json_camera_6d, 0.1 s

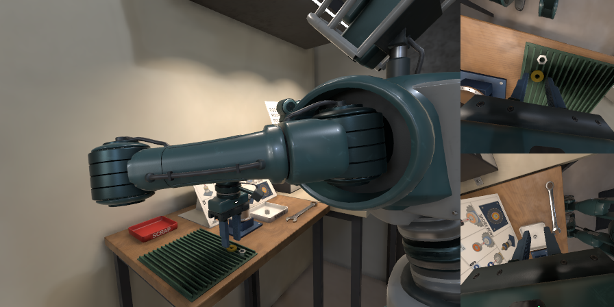R 228 31 908, 7 99 13, 72 4 -70, 28. L 3 231 629, 6 99 13, -68 13 -72, 35. Base. Camera 1227, -6 -99 -13
{"right": {"position": [0.228, 0.031, 0.908], "rotation": [0.693, -0.139, 0.707, 0.718, 0.037, -0.696], "gripper": 0.028}, "left": {"position": [0.003, 0.231, 0.629], "rotation": [0.731, 0.045, -0.681, -0.680, 0.133, -0.721], "gripper": 0.035}, "base": [0.000, 0.000, 0.000]}

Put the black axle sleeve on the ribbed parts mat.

{"right": {"position": [0.228, 0.030, 0.908], "rotation": [0.693, -0.138, 0.707, 0.717, 0.039, -0.696], "gripper": 0.028}, "left": {"position": [0.004, 0.194, 0.635], "rotation": [0.731, 0.046, -0.681, -0.680, 0.134, -0.720], "gripper": 0.035}, "base": [0.000, 0.000, 0.000]}
